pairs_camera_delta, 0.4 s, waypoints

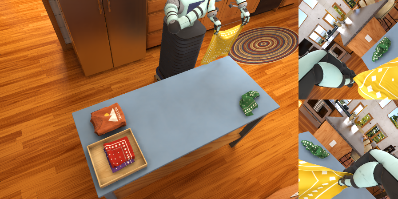R 481 -480 1434, 7 74 67, 41 59 -69, 0, tips 14 35 106, 18 43 106, 3 38 105. L 710 -570 1503, 8 73 68, -47 -58 67, 0, tips 12 -42 103, 20 -39 104, 4 -39 104. Base. Camera 2098, 3 -57 -82

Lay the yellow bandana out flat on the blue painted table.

R: position x=-2 y=+3 z=-1 rotation rx=+0.1 ry=+0.1 rz=-0.1 thumb thumb_x=+1 thumb_y=+21 thumb_z=-9 index index_x=-2 index_y=-15 index_z=-7 middle middle_x=+1 middle_y=-5 middle_z=-3 | L: position x=-2 y=+3 z=-2 rotation rx=+0.1 ry=+0.1 rz=+0.0 thumb thumb_x=+3 thumb_y=-15 thumb_z=-7 index index_x=-3 index_y=+9 index_z=-5 middle middle_x=+1 middle_y=+5 middle_z=-3 | base forward=-5 left=+10 turn_left=+0.0
